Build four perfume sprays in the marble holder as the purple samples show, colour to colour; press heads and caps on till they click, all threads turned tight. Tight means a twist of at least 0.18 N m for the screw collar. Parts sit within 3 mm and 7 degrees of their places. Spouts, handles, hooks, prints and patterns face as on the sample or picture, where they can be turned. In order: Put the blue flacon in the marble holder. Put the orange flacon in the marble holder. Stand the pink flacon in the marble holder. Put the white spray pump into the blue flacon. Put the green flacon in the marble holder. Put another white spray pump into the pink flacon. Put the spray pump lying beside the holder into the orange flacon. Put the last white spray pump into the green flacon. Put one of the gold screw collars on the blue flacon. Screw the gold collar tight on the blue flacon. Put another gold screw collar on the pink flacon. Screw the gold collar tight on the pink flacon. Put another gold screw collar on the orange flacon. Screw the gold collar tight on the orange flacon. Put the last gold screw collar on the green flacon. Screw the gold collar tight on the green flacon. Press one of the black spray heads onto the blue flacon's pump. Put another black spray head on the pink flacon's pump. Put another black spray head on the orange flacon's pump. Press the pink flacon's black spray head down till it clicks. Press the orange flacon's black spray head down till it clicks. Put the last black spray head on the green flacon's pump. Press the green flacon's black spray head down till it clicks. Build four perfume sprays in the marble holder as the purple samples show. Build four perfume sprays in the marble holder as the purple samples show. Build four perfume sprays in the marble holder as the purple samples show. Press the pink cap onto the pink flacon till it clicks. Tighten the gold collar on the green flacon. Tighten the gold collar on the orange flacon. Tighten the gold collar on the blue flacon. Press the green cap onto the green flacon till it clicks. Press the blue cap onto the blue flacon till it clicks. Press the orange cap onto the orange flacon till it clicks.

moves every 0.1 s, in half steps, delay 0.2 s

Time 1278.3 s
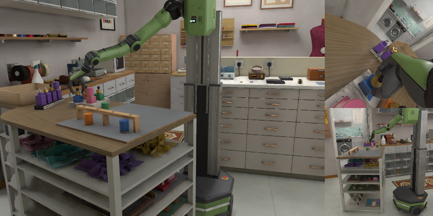C514 R371571658500599513400500496035t515522624i524571625m506571626r490540566e452502697

hold
hold
Rt500509500i500493501m500491500
Rt500512500i500489501m500488500
Rt500506500i500494500m500498499
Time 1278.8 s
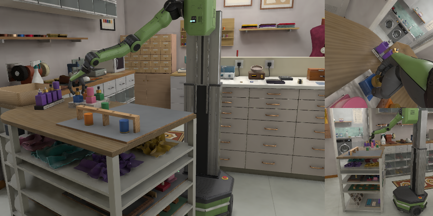C514 R371572658499599515400500493034t515522624i524571625m506571626r490540566e452502697

Rt501509497i499497498m500497497r500500499
R502500501500500500500t503522492i498492496m500491495r500500497
Rt504532486i498485494m500485493
Rr500500497
Rt503530487i498482494m499484493r500500497
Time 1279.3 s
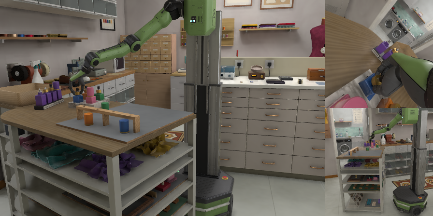C514 R371572658499599515400500493022t515530624i524567625m506566625r490540564e452502697

R500498500r500500497
Rr500500497
hold
Rr500501497
hold
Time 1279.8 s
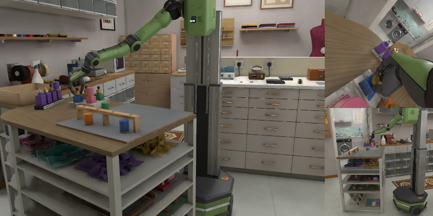C514 R371572658499599515400500493021t515531624i525567625m506565625r490540560e452502697

R501496498
Rm500484494r500501499
hold
hold
Rr500501499
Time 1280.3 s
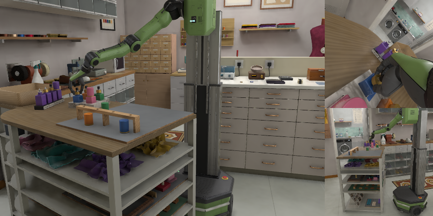C514 R371571658499599515400500493021t515531624i525567625m506565625r490542557e452502697

R502500501496506499500
R500498503490520500500
R499498504483530500500
R499498502482532502500
R500498503481534503500t506530487i496483494
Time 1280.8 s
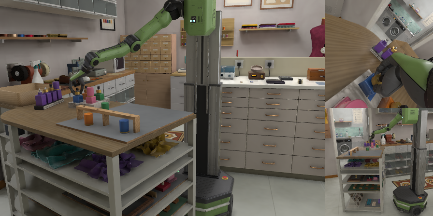C514 R371571658500599510400500501021t514531624i525566625m506566625r490543556e452502697

R502498504481534503500
R502498504479534505500
R502498504478534507500t511531488m499483493
R502498504481528506500
Rt514531487
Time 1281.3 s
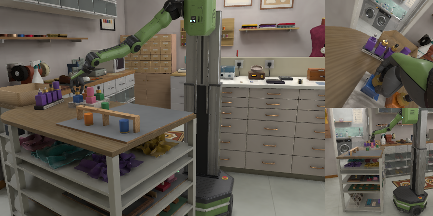C514 R371571658497600493405500530020t509531623i525565625m507566625r490543556e452503699

Rt512528489i497485495m499487495
Rt513531487i497483494m499486494
Rm499487494
Ri496483494
Rt508520494i497490497m500492497
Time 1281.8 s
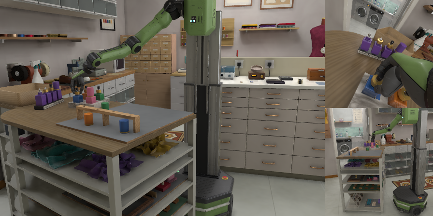C514 R371571659495599487408500538019t511530623i525565625m506563625r490543556e453504701

Rt501503500i500498500m500499500
Rt500499500i501501500m500501500
Rt500498500i500502500m500503500
Rt501497500i500503500m500504500
R502500501t501493500i500506500m500506500r500499502
Rt503492500i499505500m500506500r500499505
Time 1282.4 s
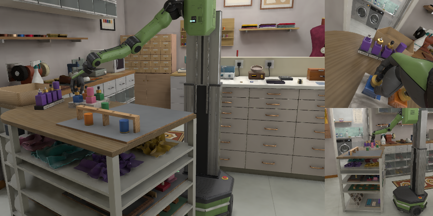C514 R371571658495599487408500538024t510528624i525568625m506565625r490543556e453504701

Rt503495500i499502500r500499505
Rt503499500r500499506
Rr500499505
Rr500499504
hold
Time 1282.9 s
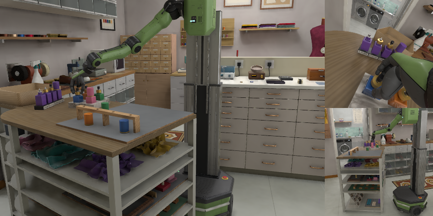C514 R371571658494599487408500538037t514520624i524573625m506572625r490541562e453504701

hold
R501498498507490497500t500501500i499498500
R500498497513482495500t501509499i499495499m500496499r500500499
R498498496516476494500t501504500i500498500m500499500r500500501
R500500497515474496500t500499500i500501500r500500501
